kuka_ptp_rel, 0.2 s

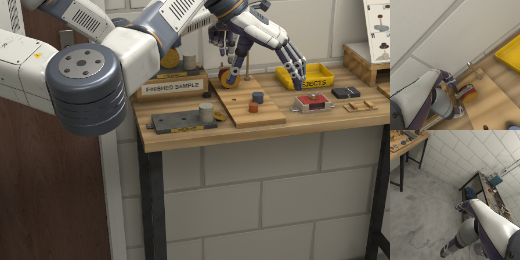R joints 82 25 -69 96 -130 91 -118, 622 -64 342, 0 0 -100, 100 0 0, 96, tips 15 -12 123, 21 106 124, 4 106 125, -13 107 122, -28 104 102. L joints 38 27 18 62 -26 -95 70, 530 639 127, 0 -2 -100, 26 -97 2, 53, tips 15 -13 124, 24 -81 126, 6 -81 125, -10 -40 65, -21 -39 59. Torso joints 861. Base. Camera 594 -1068 757, -9 88 -46, 100 9 -2

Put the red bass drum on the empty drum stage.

L: PTP_REL {A1 1.97, A2 0.68, A3 -0.01, A4 -4.82, A5 -0.53, A6 2.21, A7 1.70}
L: GRIP(53.1)
